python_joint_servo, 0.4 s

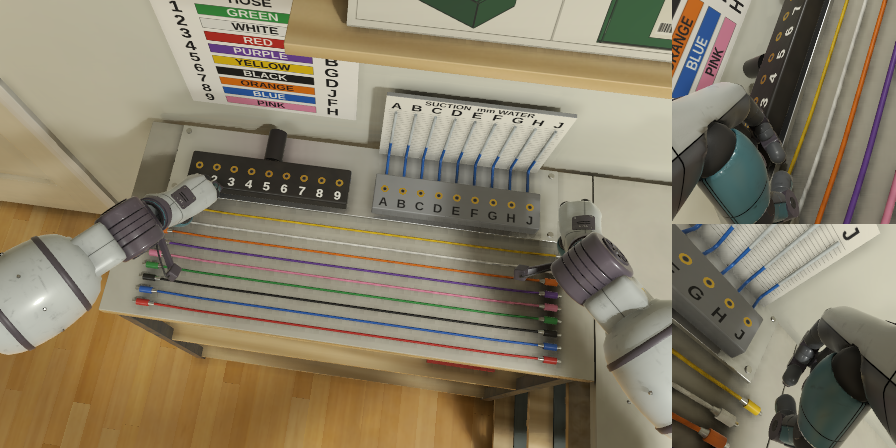R joints 137 55 -105 96 56 -69 43, 873 -383 84, 0 -34 -94, 100 0 0, 3, tips 24 41 133, 27 75 135, 9 54 93. L joints 133 60 -107 98 64 -42 9, 863 356 16, 23 30 -93, -81 59 -1, 2, tips 24 -41 133, 27 -72 134, 9 -55 93. Torso joints 287. Base. Camera 478 -9 1094, 34 6 -94, 16 -99 -1
right.servo_j([2.387, 0.954, -1.826, 1.671, 0.975, -1.196, 0.755])
right.gripper.move(0.003)
right.move_thumb(0.024, 0.041, 0.133)
right.move_index(0.027, 0.075, 0.135)
right.move_middle(0.009, 0.054, 0.093)
left.servo_j([2.316, 1.046, -1.872, 1.709, 1.123, -0.740, 0.152])
left.gripper.move(0.002)
left.move_thumb(0.024, -0.041, 0.133)
left.move_index(0.027, -0.072, 0.134)
left.move_middle(0.009, -0.055, 0.093)
torso.move(0.287)
base.move(0.000, 0.000, 0.000)

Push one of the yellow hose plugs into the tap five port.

right.servo_j([2.385, 0.950, -1.827, 1.664, 0.977, -1.194, 0.752])
left.servo_j([2.298, 1.036, -1.874, 1.693, 1.115, -0.734, 0.157])
left.gripper.move(0.003)
left.move_thumb(0.024, -0.042, 0.134)
left.move_index(0.026, -0.077, 0.136)
left.move_middle(0.008, -0.054, 0.093)
